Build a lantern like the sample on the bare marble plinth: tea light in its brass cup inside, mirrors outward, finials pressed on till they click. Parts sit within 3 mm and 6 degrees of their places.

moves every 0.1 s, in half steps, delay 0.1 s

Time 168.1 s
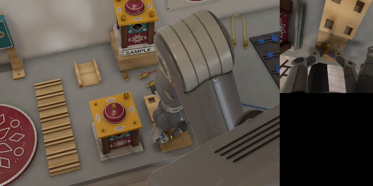C556 R526773396504600503586495550009t500480676i530622659m500512676r470622659e521618346

R503496499t500522490i500492506m500474486r500492506
R503482499i500492506r500492506
R500464500500498500500i500492506m500474486r500492506
R492434502t500515494i500492505m500481491r500492505
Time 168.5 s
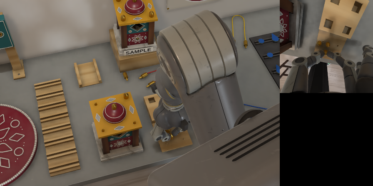C556 R526769396504600503586495551006t500482675i530613667m500511676r470612667e524616342

R486410501t500512495i500492505m500484493r500492505
R472400496t500515494i500492505m500481491r500492505
R459400490t500517493i500492505m500477488r500492505
R443406483t500519492i500492504m500473486r500493504
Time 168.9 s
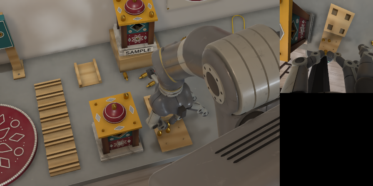C556 R520748395504600503586495551006t500482675i530603673m500511676r470603673e544609328

R428412472t500520492i500495502
R420434470i500497501
R421462477i500497501r500498501
R434484487
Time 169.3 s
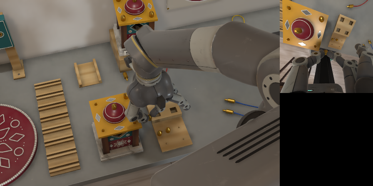C556 R504733389504600503586495551006t500483675i530597675m500512676r470598675e554608326

R455498495
R479502497t500518492i500498501m500474486r500499500
Rt500516493m500477488r500499500
R500500500t500510496i500497501m500485493r500498501
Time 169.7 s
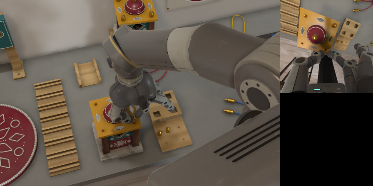C556 R498733389505600503586495551006t500483675i530594676m500512676r470597676e548608325

Rt500507498m500490496r500496501
Ri500499500m500489496r500497501
R501504498i500501500
R503512499t500509497m500488495r500501500
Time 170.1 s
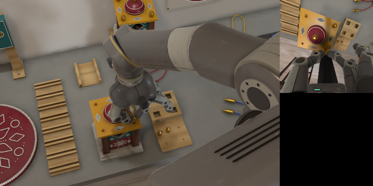C556 R498734388504600502586495551007t500482676i530593677m500512677r470593677e548608325

R504516500
R502514501
R500514500t500508497i500501500m500489496
R500516500t500507497
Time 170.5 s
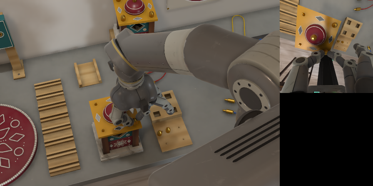C556 R498737389504600502586495551007t500482676i530594677m500512677r470594677e545608326

R500518500
R501524498t500508497m500487495
R501524498t500510496m500484493
Rt500514495i500500499m500479491r500501499
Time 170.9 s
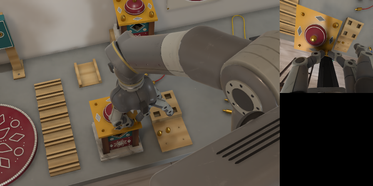C556 R498738389504600503586495551007t500483674i530595677m500514676r470594677e543609326

R503514499t500516494m500475489
R503504499t500518493m500471487
R503496499t500519492m500470485
R501490498
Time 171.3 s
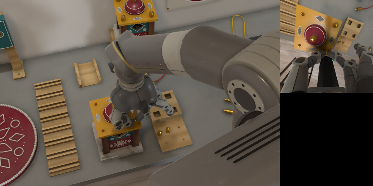C556 R498738389504600502586495551006t500483675i530595676m500513677r470595676e545609326

R500488500m500471485r500499500
R500492500t500515494i500499501m500478490r500498501
Rt500517493m500476489r500499501
Rt500519492m500473487
Rt500518492m500474487
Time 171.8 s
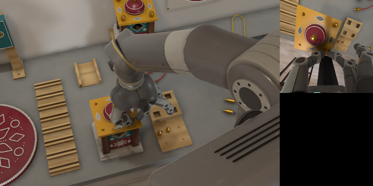C556 R498737389504600503586495551006t500483675i530594677m500513677r470594677e546608326

R500502500t500508497m500488495
R500506500t500499500i500501500m500501500
R501506498t500498500m500502500
Rt500497500m500502500
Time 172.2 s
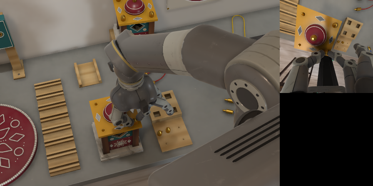C556 R498737388504600503586495551010t500482675i530595677m500515677r470594677e545609326

Rt500496500m500503500
hold
Ri500505497m500503500r500506497
Rt500498500i500515491m500503500r500517491
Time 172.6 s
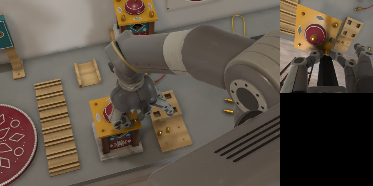C556 R498737388504600503586495551017t500478675i530597675m500518677r470597675e545608326

R500490500i500521487m500503500r500521488
R500476500r500519487
R503464502500502500500i500513491r500513490
R506456506500504500500t500499500i500509493r500510492
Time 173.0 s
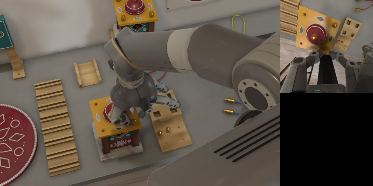C556 R499733388504600503586495550020t500477675i530617663m500521678r470618662e550608325

R519466515500520500500i500507494
R541488528500544500500i500505496
R559510541500566500500r500501499
R565524547498584499500
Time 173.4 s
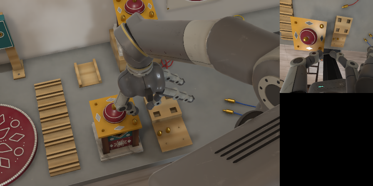C556 R509730396505600501599495513021t500476676i530625657m500521678r470624657e553608326

R561542542498592499500
R549566531501590498500e417510519
R533590515503576499500e397520526
R513606501503556499500
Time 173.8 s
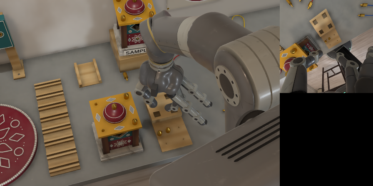C556 R518747401504600497587495451021t500476675i530625657m500521678r470625657e535611331

R501604494503536499500
R496590491502518501500
R496566491502506501500
R497542494
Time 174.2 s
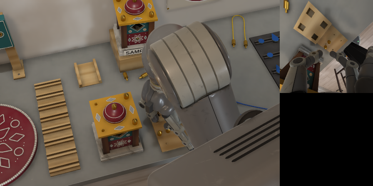C556 R518763400505600497579494439021t500476675i530625657m500521678r470625657e517618339

R498520496
hold
hold
R500500500
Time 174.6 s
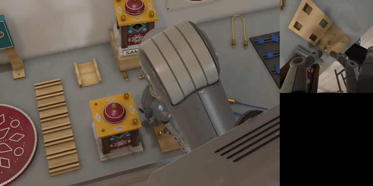C556 R518766399504600497580495440021t500476675i530625657m500521678r470625657e516619341

hold
R499508502
R499520502
R501526503
R500524500
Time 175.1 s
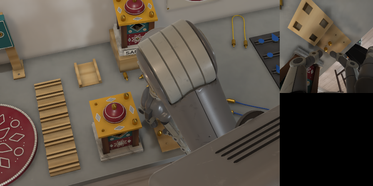C556 R517769400504600497580495440021t500476675i530625657m500521678r470625657e513621343

R500516500
R500510500
R500506500t500504500m500496500
R500506500
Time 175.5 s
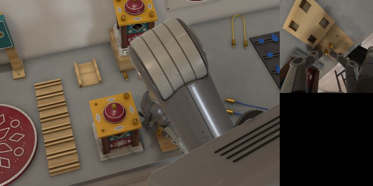C556 R517772400504600497580495440021t500476675i530625657m500521678r470625657e512622346

Rt500504500
Rt500504500m500496500
Rt500504500
Rt500504500m500496500
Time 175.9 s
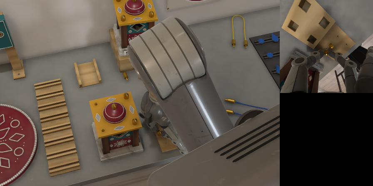C556 R517773400504600497580495440011t500482676i530625657m500516678r470625657e512623346

Rt500504499i500498501m500493498r500499501
R500492500t500511495i500495505m500482492r500493506
R500478500t500516492i500493506m500475487
R500450500t500514493i500492506m500478489r500492506
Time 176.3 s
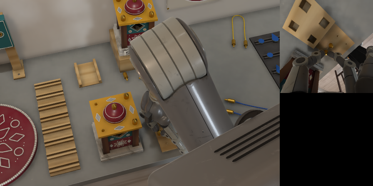C556 R517771400504600497580495440006t500484675i530620661m500513677r470620661e513621344

R497420498t500515494i500492506m500478490r500492506
R490398494t500516493i500492506m500475488r500492506
R482388492498498499500t500517493i500492505m500474487r500492505
R470390485498496499500i500492505r500492505
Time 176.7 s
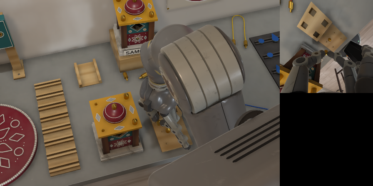C556 R514747398504600497581496441006t500484675i530609669m500513677r470609669e528612331

R456396477i500492505r500492505
R438412467498496499500t500516493i500492505r500492505
R421432457498492499500i500492504m500475488r500492504
R405460452499492497500
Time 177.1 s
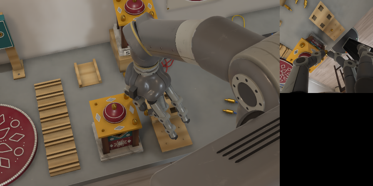C556 R502730392503600498583496444006t500484675i530600674m500513677r470600674e549608326

R397488450499492497500
R402508457498492499500t500515494i500496501m500476489r500496501
R418520471499492502500
R442524485499494502500
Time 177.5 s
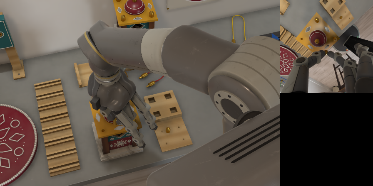C556 R482731383505600498586494449006t500484675i530595676m500513677r470595676e535610323

R465520496499496502500
R484512500t500514494m500478490
R496504500501498503500t500513494m500479490
R500500500t500512495m500480491
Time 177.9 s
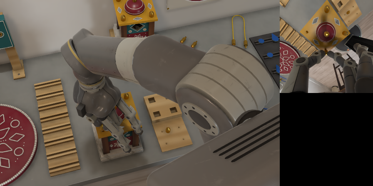C556 R477734382505600498587495451006t500484675i530594676m500513677r470594676e529611322

R500500500499500502500
Rm500481491
hold
R500504500
